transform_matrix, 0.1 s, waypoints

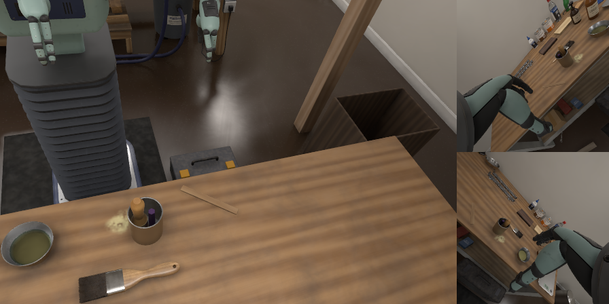R 404 23 383, 0 0 -100, 100 0 0, 81, tips 13 -10 103, 18 89 104, 3 90 105. L 369 356 313, 0 0 -100, -100 3 0, 46, tips 13 2 103, 13 -77 103, 5 -37 62. Camera 1021 108 808, -53 32 -78, 33 93 16
right matrix: -0.001 1.000 -0.003 0.404 1.000 0.001 -0.002 0.023 -0.002 -0.003 -1.000 0.383; gripper: 0.081; thumb: 0.013 -0.010 0.103; index: 0.018 0.089 0.104; middle: 0.003 0.090 0.105
left matrix: -0.034 -0.999 -0.001 0.369 -0.999 0.034 0.001 0.356 -0.001 0.001 -1.000 0.313; gripper: 0.046; thumb: 0.013 0.002 0.103; index: 0.013 -0.077 0.103; middle: 0.005 -0.037 0.062

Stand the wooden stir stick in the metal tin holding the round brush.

right matrix: -0.001 1.000 -0.002 0.405 1.000 0.001 0.000 0.022 0.000 -0.002 -1.000 0.383
left matrix: -0.146 -0.989 -0.003 0.405 -0.989 0.146 0.002 0.343 -0.002 0.003 -1.000 0.268; gripper: 0.025; thumb: 0.013 -0.014 0.091; index: 0.013 -0.063 0.092
